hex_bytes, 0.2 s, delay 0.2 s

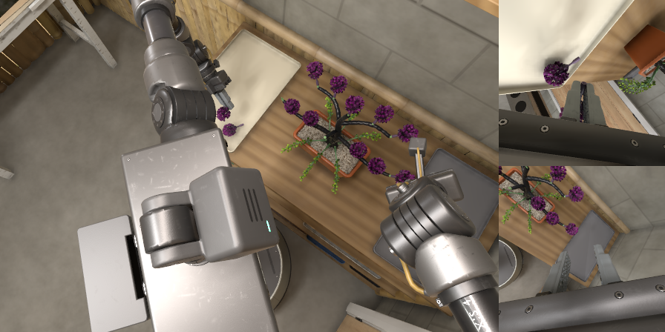R 309 690 166, 38 84 40, 86 -48 18, 36. L -116 1139 554, 49 66 -57, 77 -64 -7, 7. Base. Camera 1983, -4 96 28, 100 4 0

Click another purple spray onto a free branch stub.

800800800800800800AC57C78B18256B876B6EEFFF800800800
